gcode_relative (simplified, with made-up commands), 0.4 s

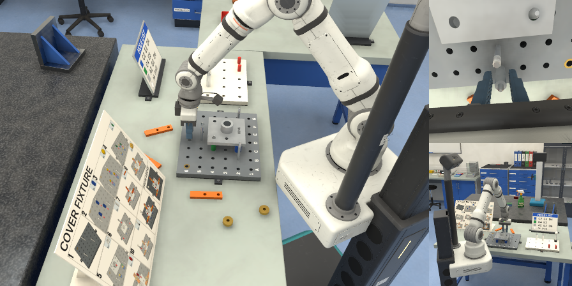R 397 385 906, 0 0 -100, -89 46 0, 25. Base. Camera -497 772 1816, 63 -34 -70, -44 -90 4

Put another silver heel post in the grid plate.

G91 G1 X3.5 Y-2.8 Z33.5 A0.0 B0.0 C0.0 S25.8
